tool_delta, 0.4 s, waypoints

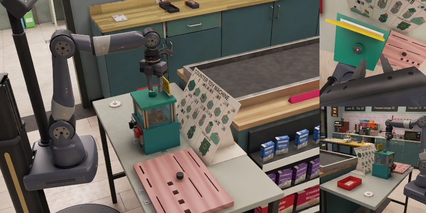R -70 719 1415, 0 100 -1, 83 -1 -56, 40. Base. Camera 1805, -4 50 87, 100 7 0

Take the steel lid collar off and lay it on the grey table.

R531460513501500508500 B500500501
